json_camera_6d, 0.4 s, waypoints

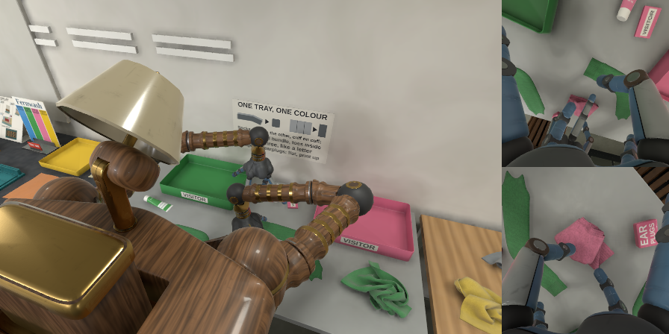R 12 333 1234, 22 83 52, -90 -3 44, 55, tips 0 -38 179, 146 0 157, 0 37 179, -146 0 157. L 32 106 1331, 0 80 59, 65 -46 61, 62, tips 0 41 179, 146 0 158, 0 -41 179, -145 0 158. Base. Camera 1908, -1 -80 -60
{"right": {"position": [0.012, 0.333, 1.234], "rotation": [-0.377, 0.560, -0.738, -0.900, -0.032, 0.436], "gripper": 0.055, "thumb": [0.000, -0.038, 0.179], "index": [0.146, 0.000, 0.157], "middle": [0.000, 0.037, 0.179], "ring": [-0.146, 0.000, 0.157]}, "left": {"position": [0.032, 0.106, 1.331], "rotation": [-0.762, -0.382, 0.523, 0.648, -0.456, 0.611], "gripper": 0.062, "thumb": [0.000, 0.041, 0.179], "index": [0.146, 0.000, 0.158], "middle": [0.000, -0.041, 0.179], "ring": [-0.145, 0.000, 0.158]}, "base": [0.000, 0.000, 0.000]}

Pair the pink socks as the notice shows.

{"right": {"position": [0.068, 0.345, 1.217], "rotation": [-0.457, 0.532, -0.712, -0.862, -0.463, 0.208], "gripper": 0.055, "thumb": [0.000, -0.037, 0.179], "index": [0.146, 0.000, 0.157], "middle": [0.000, 0.038, 0.179], "ring": [-0.146, 0.000, 0.157]}, "left": {"position": [0.033, 0.106, 1.331], "rotation": [-0.762, -0.383, 0.522, 0.648, -0.455, 0.611], "gripper": 0.062, "thumb": [0.000, 0.041, 0.179], "index": [0.146, 0.000, 0.157], "middle": [0.000, -0.041, 0.179], "ring": [-0.146, 0.000, 0.158]}, "base": [0.000, 0.000, 0.000]}
